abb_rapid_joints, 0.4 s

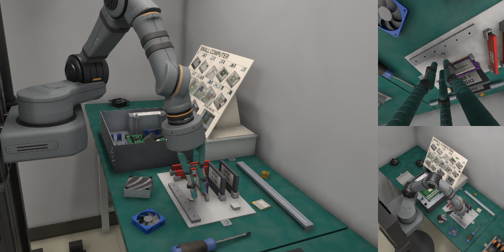R joints -40 104 37 107 14 33 -106, 408 -251 48, 24 -7 -97, -22 97 -12, 19. Torso joints 718. Base. Camera 102 -894 491, 37 86 -35, 93 -37 5
MoveAbsJ [-39.8,104.3,37.3,106.9,14.5,32.6,-105.7], vmax, fine, tool0;
g_MoveTo 18.6;
Set_torso [718.3];
Set_base [0.0,0.0,0.0];

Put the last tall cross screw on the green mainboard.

MoveAbsJ [-43.5,106.8,40.9,107.6,20.2,27.6,-108.9], vmax, fine, tool0;
g_MoveTo 19.4;
Set_base [0.0,-0.2,0.0];
